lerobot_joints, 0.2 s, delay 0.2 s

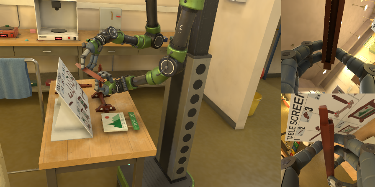R joints -17 -20 126 -145 34 -35, 474 -37 281, 49 36 -79, -63 -47 -61, 15, tips 0 -16 146, 12 16 147, -12 15 147. L joints -59 1 60 -95 -91 128, 425 53 257, 57 44 69, 67 24 -70, 16, tips 0 18 144, 12 -15 146, -12 -15 146. Torso joints 780. Base. Camera 704 1096 721, -39 -81 -45, -91 40 8
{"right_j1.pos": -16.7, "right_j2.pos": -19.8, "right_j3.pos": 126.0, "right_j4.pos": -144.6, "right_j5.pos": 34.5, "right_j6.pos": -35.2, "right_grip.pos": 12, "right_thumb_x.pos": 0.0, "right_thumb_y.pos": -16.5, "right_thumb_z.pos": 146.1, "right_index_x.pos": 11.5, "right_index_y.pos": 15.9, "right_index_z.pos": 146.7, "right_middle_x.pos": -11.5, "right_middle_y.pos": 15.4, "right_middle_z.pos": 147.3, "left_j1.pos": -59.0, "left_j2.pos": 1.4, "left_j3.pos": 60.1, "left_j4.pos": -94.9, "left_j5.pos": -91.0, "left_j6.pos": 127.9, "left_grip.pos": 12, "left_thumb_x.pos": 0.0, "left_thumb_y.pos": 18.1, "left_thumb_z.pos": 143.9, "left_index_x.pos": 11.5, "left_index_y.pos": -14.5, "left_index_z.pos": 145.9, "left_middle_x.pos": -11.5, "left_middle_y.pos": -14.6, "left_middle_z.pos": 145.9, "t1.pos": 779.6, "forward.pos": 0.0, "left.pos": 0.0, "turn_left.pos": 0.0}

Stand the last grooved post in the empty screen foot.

{"right_j1.pos": -16.7, "right_j2.pos": -19.8, "right_j3.pos": 126.0, "right_j4.pos": -144.7, "right_j5.pos": 34.4, "right_j6.pos": -35.2, "right_grip.pos": 0, "right_thumb_x.pos": 0.0, "right_thumb_y.pos": 13.8, "right_thumb_z.pos": 129.2, "right_index_x.pos": 11.5, "right_index_y.pos": -5.8, "right_index_z.pos": 136.6, "right_middle_x.pos": -11.5, "right_middle_y.pos": -8.2, "right_middle_z.pos": 135.7, "left_j1.pos": -59.0, "left_j2.pos": 1.4, "left_j3.pos": 60.1, "left_j4.pos": -94.9, "left_j5.pos": -91.0, "left_j6.pos": 127.9, "left_grip.pos": 1, "left_thumb_x.pos": 0.0, "left_thumb_y.pos": -6.0, "left_thumb_z.pos": 132.9, "left_index_x.pos": 11.5, "left_index_y.pos": 6.5, "left_index_z.pos": 136.6, "left_middle_x.pos": -11.5, "left_middle_y.pos": 6.7, "left_middle_z.pos": 135.5, "t1.pos": 779.6, "forward.pos": 0.1, "left.pos": 0.0, "turn_left.pos": 0.0}
